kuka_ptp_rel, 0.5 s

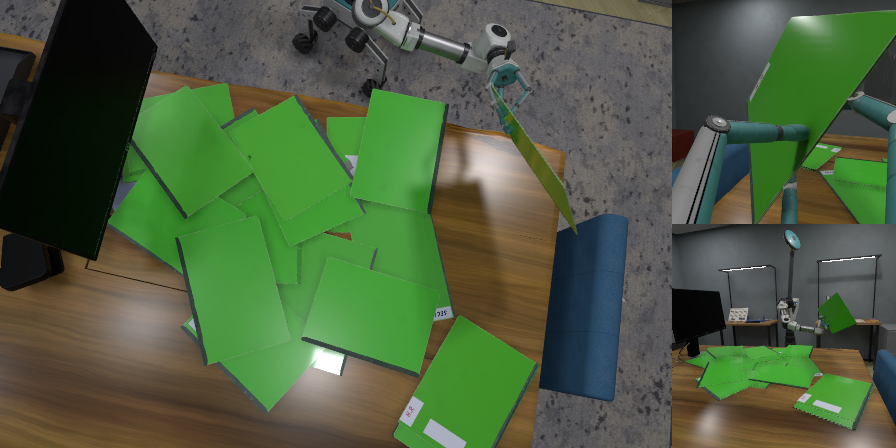R joints 55 42 -60 70 -48 -77 -137, 804 -528 271, 60 -74 29, -59 -66 -46, 62, tips 0 22 184, 34 29 200, -35 29 200. Torso joints 263. Base. Camera 766 -1262 1418, -14 20 -97, 81 59 1

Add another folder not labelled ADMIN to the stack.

PTP_REL {A1 -5.48, A2 -0.60, A3 9.87, A4 -1.12, A5 4.00, A6 -2.20, A7 25.88}
GRIP(62.0)
